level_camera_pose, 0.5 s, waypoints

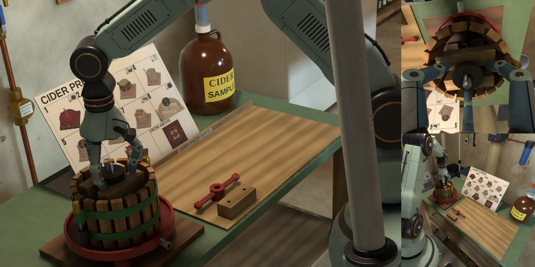R -244 675 1156, 0 100 -1, -97 -1 -25, 72, tips 0 -44 146, 38 22 146, -38 22 146. Base. Camera 865, -4 46 89, 100 8 0
R439669539500600499403499475072t500500500i500500500m500500500 B500500500

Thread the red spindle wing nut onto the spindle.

R442659542500600500403500475071t500502500i498499500m502498500
